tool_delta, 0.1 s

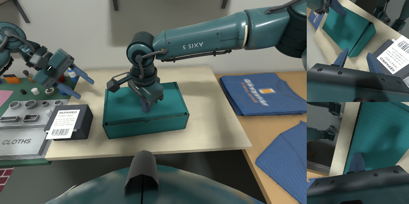R -25 378 313, 0 100 0, -63 0 77, 0. L -230 334 363, 61 79 -1, -70 53 -49, 56. Base. Head -3 48. Camera 497, 0 74 67, 100 0 0

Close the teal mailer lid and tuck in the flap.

R500500505500500500504 L500500500
